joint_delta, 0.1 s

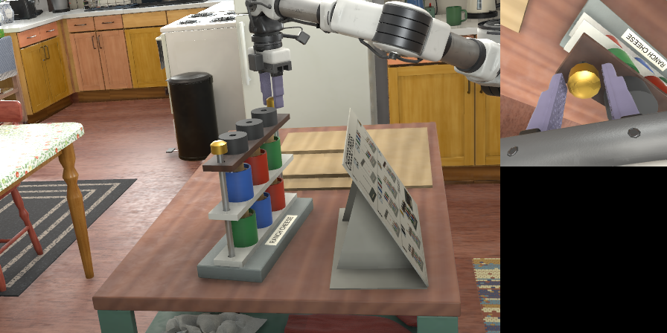R joints -54 113 82 92 67 96 -82, 752 36 1132, 0 0 -100, -65 76 0, 38. Torso joints 679. Base. Camera 457 1574 1501, 22 -92 -31, -98 -20 -10

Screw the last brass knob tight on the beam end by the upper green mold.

R499501502501499497211500 T501 B500500500
